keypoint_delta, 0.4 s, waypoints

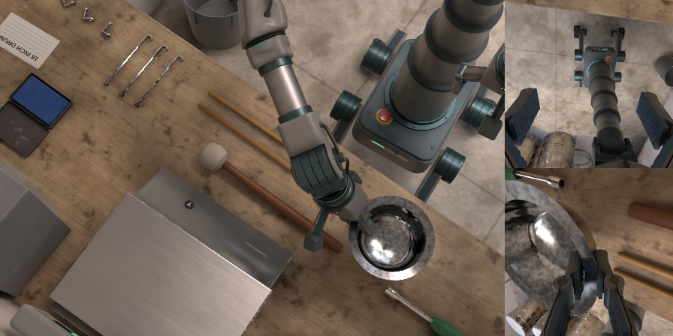R 206 1297 291, 44 87 -22, -78 49 39, 11. L 364 1031 415, 0 100 0, -85 0 52, 96. Camera 1403, 1 96 29, 100 -1 0

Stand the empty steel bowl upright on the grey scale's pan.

R419430499453506460480494463 L500500500
